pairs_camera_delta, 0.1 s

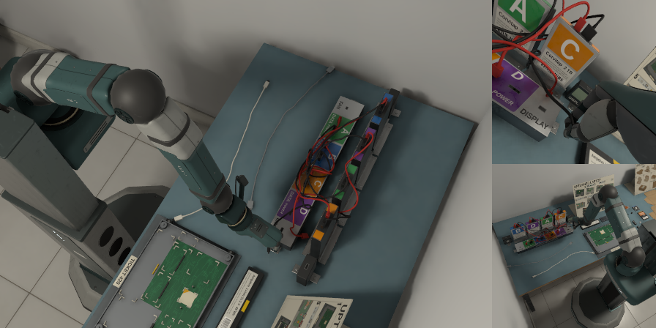R 62 202 1434, 13 43 89, 84 43 -33, 0, tips 10 36 125, 18 51 126, 6 45 63. Base. Camera 1431, -7 -44 -89

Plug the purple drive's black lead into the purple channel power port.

position x=+4 y=-23 z=-5 rotation rx=+6.3 ry=+3.8 rz=+4.3 grip=+1 thumb thumb_x=+8 thumb_y=+16 thumb_z=-4 index index_x=+1 index_y=-10 index_z=-4 middle middle_x=+0 middle_y=+0 middle_z=+0 | base forward=+0 left=+0 turn_left=+0.0
